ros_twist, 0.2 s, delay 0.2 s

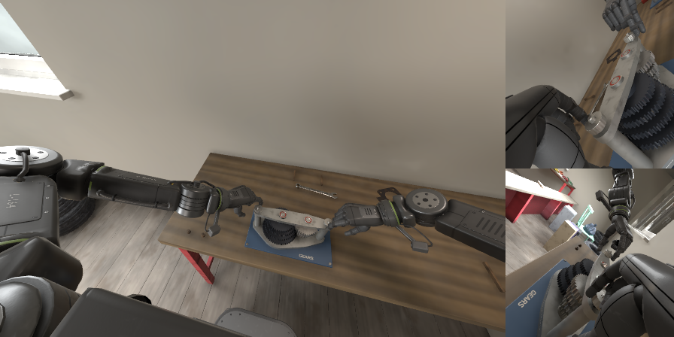R 404 -170 938, -3 32 -95, -9 94 32, 31, tips 13 8 105, 14 67 105, 6 37 63, -8 34 55, -18 33 50. L 412 90 937, 21 -25 -95, -60 73 -32, 33, tips 13 -8 104, 13 -71 105, 6 -37 63, -8 -34 55, -18 -33 50. Base. Camera 130 17 1425, 67 16 -72, 23 -97 0

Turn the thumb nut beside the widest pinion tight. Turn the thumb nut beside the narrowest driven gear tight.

right_twist: {linear: {x: 0.058, y: -0.015, z: 0.004}, angular: {x: 0.00, y: 0.00, z: 0.00}}
right_gripper: {position: 0.035}
right_thumb: {thumb_x: 0.000, thumb_y: 0.000, thumb_z: 0.000}
right_index: {index_x: 0.002, index_y: 0.006, index_z: 0.001}
right_middle: {middle_x: 0.000, middle_y: 0.000, middle_z: 0.000}
right_ring: {ring_x: 0.000, ring_y: 0.000, ring_z: 0.000}
right_little: {little_x: 0.000, little_y: 0.000, little_z: 0.000}
left_twist: {linear: {x: 0.002, y: 0.002, z: -0.001}, angular: {x: 0.00, y: 0.00, z: 0.00}}
left_gripper: {position: 0.033}
left_thumb: {thumb_x: 0.000, thumb_y: 0.000, thumb_z: 0.000}
left_index: {index_x: 0.000, index_y: 0.000, index_z: 0.000}
left_middle: {middle_x: 0.000, middle_y: 0.000, middle_z: 0.000}
left_ring: {ring_x: 0.000, ring_y: 0.000, ring_z: 0.000}
left_little: {little_x: 0.000, little_y: 0.000, little_z: 0.000}
cmd_vel: {linear: {x: 0.000, y: 0.000}, angular: {z: 0.00}}
